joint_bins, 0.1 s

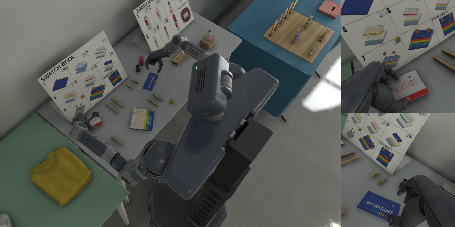R joints 61 53 -71 65 83 -62 -24, 559 -306 870, -12 33 -94, 94 34 0, 31, tips 15 15 124, 15 79 126, 6 44 74, -10 41 66, -22 39 60. L joints 11 30 -6 66 32 -65 -15, 600 155 827, -7 -33 -94, -98 20 0, 29, tips 15 -21 124, 15 -86 126, 6 -44 72, -10 -40 63, -21 -39 57. Torso joints 618. Base. Camera -141 498 2226, 28 -41 -87, -77 -63 5

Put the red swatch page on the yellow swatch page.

128 128 128 128 128 128 128 84 128 128 128 128 128 128 128 128 128 128 128 128 128 128 128 128 128 128 130 127 126 129 36 128 128 128 128 128 128 128 128 127 128 128 128 129 128 127 128 128 128 128
